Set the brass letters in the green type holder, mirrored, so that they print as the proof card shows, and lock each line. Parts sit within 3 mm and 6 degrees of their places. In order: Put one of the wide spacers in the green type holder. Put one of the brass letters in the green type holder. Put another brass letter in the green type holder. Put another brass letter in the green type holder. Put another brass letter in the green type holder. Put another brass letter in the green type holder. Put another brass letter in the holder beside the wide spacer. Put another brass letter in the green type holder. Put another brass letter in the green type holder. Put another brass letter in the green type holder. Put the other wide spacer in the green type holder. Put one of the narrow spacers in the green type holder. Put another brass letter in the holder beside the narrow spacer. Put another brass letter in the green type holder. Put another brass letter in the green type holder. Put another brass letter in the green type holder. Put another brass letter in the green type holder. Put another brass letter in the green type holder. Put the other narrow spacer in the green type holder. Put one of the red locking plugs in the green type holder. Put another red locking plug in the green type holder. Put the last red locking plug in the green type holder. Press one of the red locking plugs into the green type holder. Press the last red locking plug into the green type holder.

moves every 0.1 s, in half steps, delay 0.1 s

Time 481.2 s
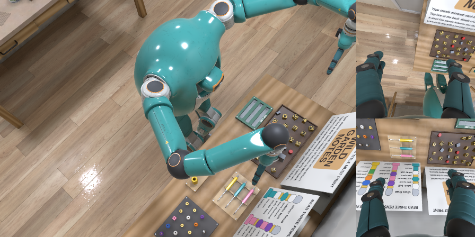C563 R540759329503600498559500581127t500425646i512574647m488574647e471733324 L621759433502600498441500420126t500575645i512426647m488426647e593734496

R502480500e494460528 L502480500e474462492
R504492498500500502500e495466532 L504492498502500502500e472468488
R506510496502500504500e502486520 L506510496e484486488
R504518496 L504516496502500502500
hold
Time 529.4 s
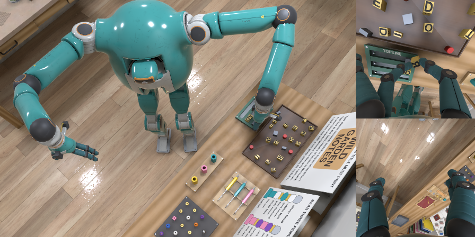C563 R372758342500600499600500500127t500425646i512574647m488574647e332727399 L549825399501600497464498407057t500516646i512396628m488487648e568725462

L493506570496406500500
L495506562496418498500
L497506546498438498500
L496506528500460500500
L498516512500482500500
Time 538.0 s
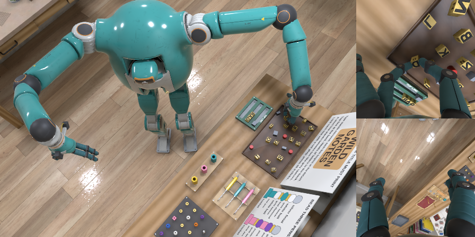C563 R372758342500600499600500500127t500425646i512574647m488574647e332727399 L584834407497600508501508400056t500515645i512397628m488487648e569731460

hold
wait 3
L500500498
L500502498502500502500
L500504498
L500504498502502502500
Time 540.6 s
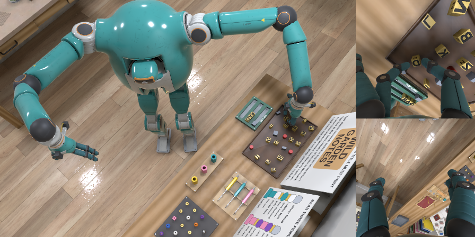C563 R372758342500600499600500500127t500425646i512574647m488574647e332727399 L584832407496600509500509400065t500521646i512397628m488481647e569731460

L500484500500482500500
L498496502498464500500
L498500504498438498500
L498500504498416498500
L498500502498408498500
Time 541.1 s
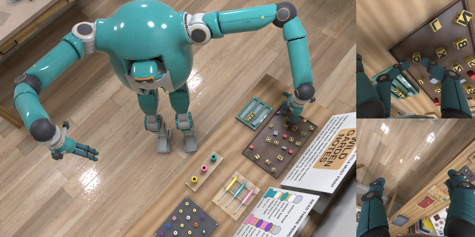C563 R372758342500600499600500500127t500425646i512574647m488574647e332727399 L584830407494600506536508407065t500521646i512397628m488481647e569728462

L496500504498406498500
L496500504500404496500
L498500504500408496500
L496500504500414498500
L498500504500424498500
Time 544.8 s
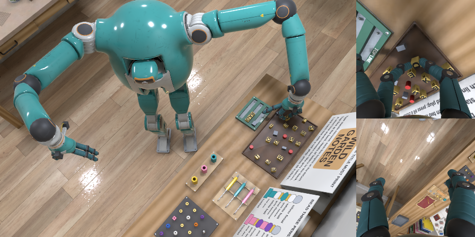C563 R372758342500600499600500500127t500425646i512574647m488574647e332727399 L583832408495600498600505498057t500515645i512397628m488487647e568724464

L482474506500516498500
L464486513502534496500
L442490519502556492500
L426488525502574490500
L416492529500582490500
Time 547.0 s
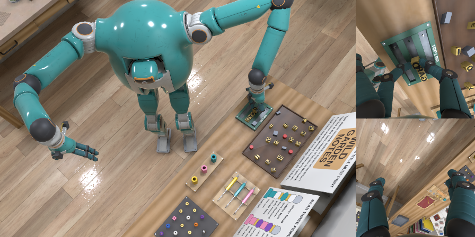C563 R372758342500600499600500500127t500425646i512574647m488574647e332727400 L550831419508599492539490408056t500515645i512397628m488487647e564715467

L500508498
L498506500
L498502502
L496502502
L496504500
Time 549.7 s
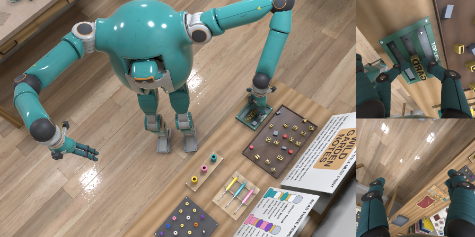C563 R372758342500600499600500500127t500425646i512574647m488574647e332727400 L550831418501600498537498407065t500521645i512397628m488480647e565716466

L507490452502484500500
L513494422502474502500
L516494396502466502500
L518494384502462502500
L518494382502460502500e507590438
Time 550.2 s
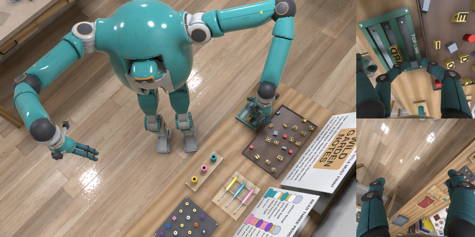C563 R372758342500600499600500500127t500425646i512574647m488574647e332727400 L553828398499600500557500418065t500521645i512397628m488480647e569733458

L518498384502462500500e497584428
L518502384500462500500
L518506384500462502500
L518508386500462502500
L516510396500464500500
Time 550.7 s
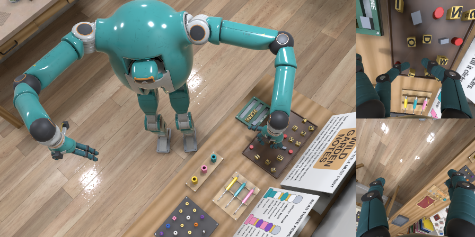C563 R372758342500600499600500500127t500425646i512574647m488574647e332727400 L557828366496600501583504444065t500521645i512397628m488480647e564754436

L517510408500468498500
L513508432498478498500
L509506458498486498500
L508506480498492498500
hold
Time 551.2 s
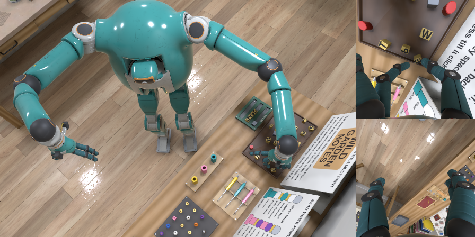C563 R372758342500600499600500500127t500425646i512574647m488574647e332727400 L560830348494600501593505464065t500521645i512397628m488480647e554760421

hold
L500502500
hold
hold
hold
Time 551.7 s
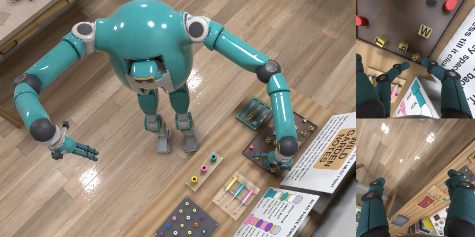C563 R372758342500600499600500500127t500425646i512574647m488574647e332727399 L560830347495600500593505464065t500521645i512397628m488480647e554760421

L502502502
L502506504500502500500
L500512504
L500516502
L500518500
L500516500
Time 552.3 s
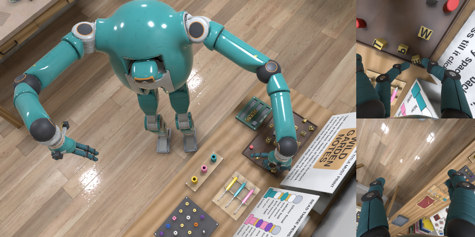C563 R372758342500600499600500500127t500425646i512574647m488574647e332727399 L560833348495600500593505464065t500521645i512397628m488480647e554762421

hold
L502502500
hold
hold
Lt500495500m500503501
hold
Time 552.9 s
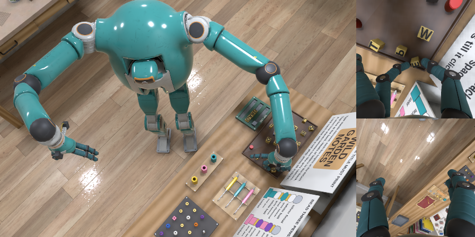C563 R372758342500600499600500500127t500425646i512574647m488574647e332727399 L560835348495600500593505464064t500520645i512397628m488481647e554762421

Lm500503501
Lm500505500
Lm500505499
Lm500506499
Lm500506499
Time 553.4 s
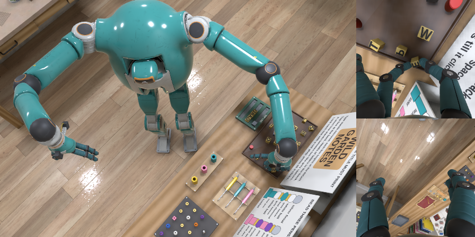C563 R372758342500600499600500500127t500425646i512574647m488574647e332727400 L560835348495600500593505464058t500516645i512397628m488486648e554762421

Lt500498500m500506499
Lt500497500m500507498
Lt500495499m500508497
Lt500494499
Lt500494498m500508497
L500500500
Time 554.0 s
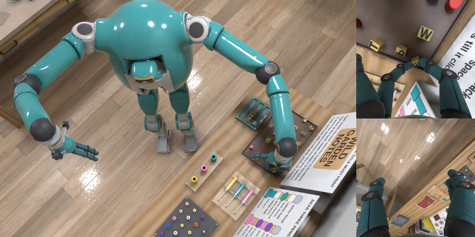C563 R372758342500600499600500500127t500425646i512574647m488574647e332727399 L560835348495600500593505464057t500516646i512397628m488487648e554762421

L498490500
L498478500
L500466500
L500466506
L496476526500506500500
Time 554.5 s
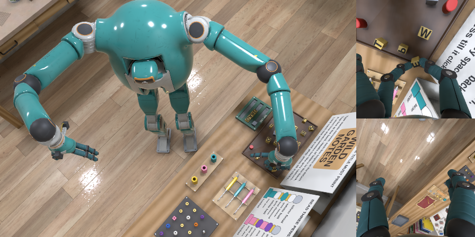C563 R372758342500600499600500500127t500425646i512574647m488574647e332727400 L560829348495600500593504464057t500516646i512397628m488487648e555759422

L495488550500514498500
L491490584500526498500
L488488610500534496500
L488490622500538496500
L486492624500538496500
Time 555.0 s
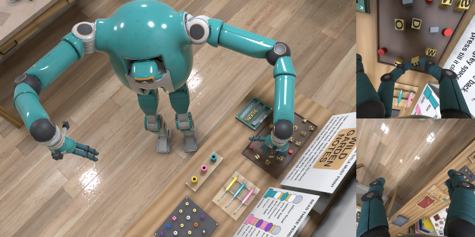C563 R372758342500600499600500500127t500425646i512574647m488574647e332727400 L558826369499600500583501445057t500516646i512397628m488487648e567748444

L486494622500538496500
L486498624500538496500
L488502624498538498500
L488504620498536498500
L490506612498534498500
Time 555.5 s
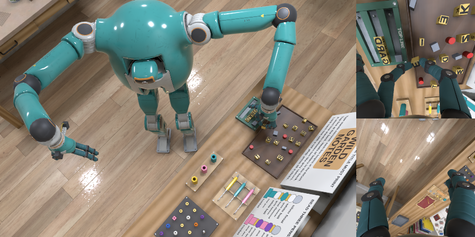C563 R372758342500600499600500500127t500425646i512574647m488574647e332727400 L555825402504600497558496419057t500516646i512397628m488487648e566721464

L490506598498530498500
L493504572498522498500
L495506546500514498500
L496516520
L498524504
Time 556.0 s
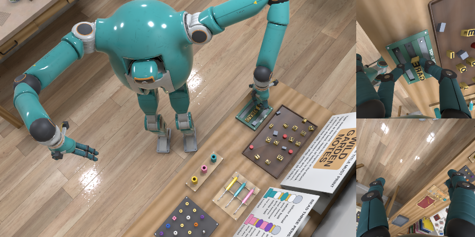C563 R372758342500600499600500500127t500425646i512574647m488574647e332727400 L553827422506600495540493408057t500516646i512396628m488487648e561709468

L500520498
L500510498
L500502500500502500500
hold
L500500500500500500500
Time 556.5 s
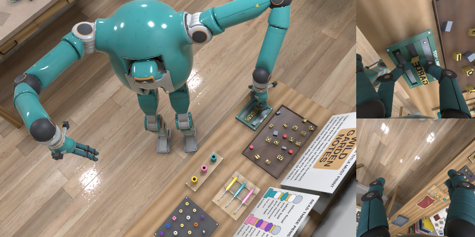C563 R372758342500600499600500500127t500425646i512574647m488574647e332727399 L553831422505600495539493408057t500516646i512397628m488487648e563712467

L500500500
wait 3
L500502498
L498506498
L498506498
L498506500
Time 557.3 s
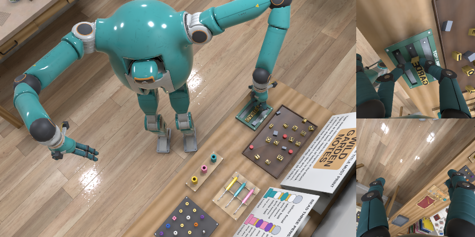C563 R372758342500600499600500500127t500425646i512574647m488574647e332727399 L553832422506600495539493408057t500516646i512397628m488487648e563713467

L498504502
L496502502
L496502500
L498504496
L500506496502502504500
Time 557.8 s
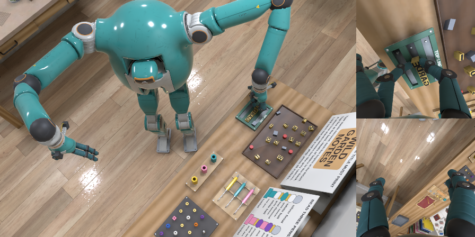C563 R372758342500600499600500500127t500425646i512574647m488574647e332727400 L552833422506600495539493408057t500516646i512397628m488487648e564714466

L500506496
L498504496502500504500
hold
L500500500500500500500
L500500500
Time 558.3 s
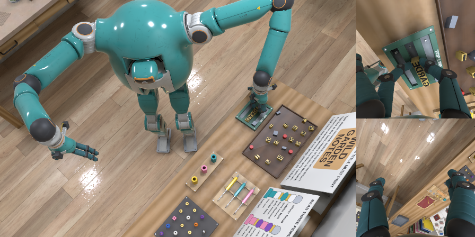C563 R372758342500600499600500500127t500425646i512574647m488574647e332727399 L552834421503600497539496408057t500516646i512397628m488487648e565716466

hold
Lt500505500m500496500
Lt500504498
hold
Lt500506500m500496500
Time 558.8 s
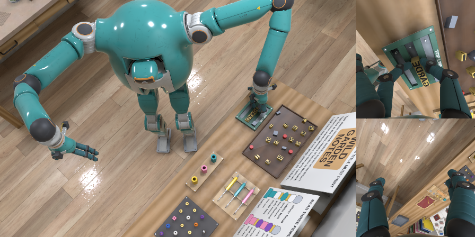C563 R372758342500600499600500500127t500425646i512574647m488574647e332727400 L552834421503600496539495408061t500519645i512397628m488484648e565716466

Lt500503501
Lt500501501m500498499
Lm500499499
Lt500499500
Lt500499500
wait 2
L500492500
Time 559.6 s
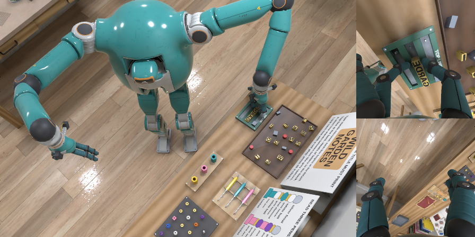C563 R372758342500600499600500500127t500425646i512574647m488574647e332727399 L552834421503600496539495408065t500521645i512397628m488481647e565716466

L500486500
L500480498
L502478492500496500500
L508484474500482500500
L515492450502462502500
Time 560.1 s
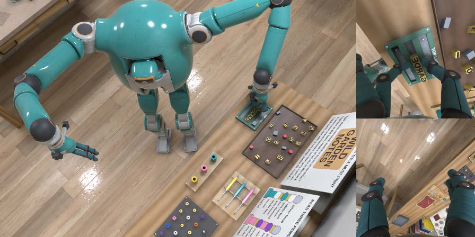C563 R372758342500600499600500500127t500425646i512574647m488574647e332727400 L553829419503600496544495410065t500521645i512396628m488481647e563713467

L523494416502436504500
L528492390502414504500
L532494379502406504500
Re500498500 L532498379502406504500e515596442
L532502379500404504500
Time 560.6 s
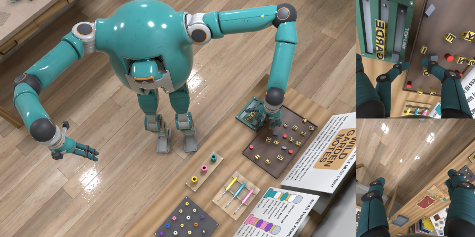C563 R372758342500600499600500500127t500425646i512574647m488574647e332727400 L560827391499600500594501466065t500521645i512397628m488481647e569735457

L532506377498404504500
L530512390496412502500
L526512404496424500500
L519510430496444500500
L513508456498464498500
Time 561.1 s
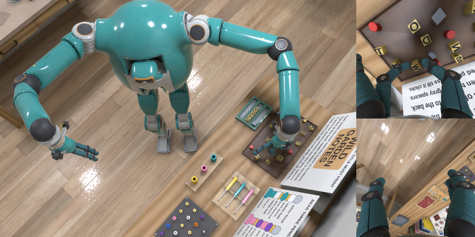C563 R372758342500600499600500500127t500425646i512574647m488574647e332726400 L566829363496600497592505540065t500521645i512397628m488481647e565753437

L510506480498482498500
L504504494
L502502500
hold
hold
L502510502
